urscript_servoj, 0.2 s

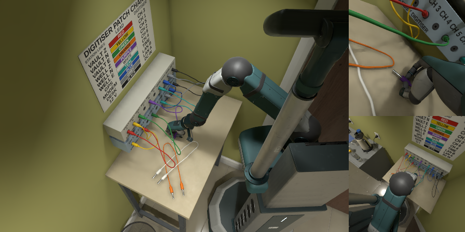R joints -66 49 117 -24 -1, 261 477 850, 2 1 -100, 40 92 1, 2, tips 17 33 107, 18 56 109, 7 45 63. Torso joints 713. Base. Camera -418 452 2004, 57 2 -82, -3 -100 -4
servoj([-1.1446, 0.8503, 2.0484, -0.4150, -0.0205])
rq_move(249)
set_thumb([0.017, 0.033, 0.107])
set_index([0.018, 0.056, 0.109])
set_middle([0.007, 0.045, 0.063])
set_torso([0.713])
set_base([0.000, 0.000, 0.0000])

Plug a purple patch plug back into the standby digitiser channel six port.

servoj([-1.1380, 0.8547, 2.0716, -0.4487, 0.1557])
rq_move(255)
set_thumb([0.018, 0.035, 0.105])
set_index([0.019, 0.049, 0.106])
set_middle([0.007, 0.045, 0.064])
set_base([0.000, 0.000, 0.0002])
